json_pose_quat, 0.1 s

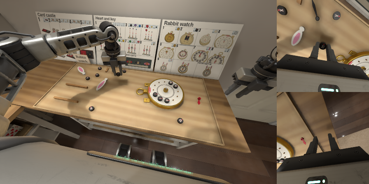R 438 -380 90, 0 0 -100, -20 -98 0, 35. L 489 197 82, 0 0 -100, 25 -97 0, 24. Base. Head 10 53. Camera 113 13 439, 59 10 -80, 17 -98 0
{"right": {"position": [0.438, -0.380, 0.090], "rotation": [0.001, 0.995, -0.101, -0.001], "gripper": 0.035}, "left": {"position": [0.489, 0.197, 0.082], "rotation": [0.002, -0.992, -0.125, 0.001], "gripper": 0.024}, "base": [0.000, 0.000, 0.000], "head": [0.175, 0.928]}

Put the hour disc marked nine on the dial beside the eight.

{"left": {"position": [0.493, 0.138, 0.084], "rotation": [-0.002, -0.999, 0.045, 0.000], "gripper": 0.000}}
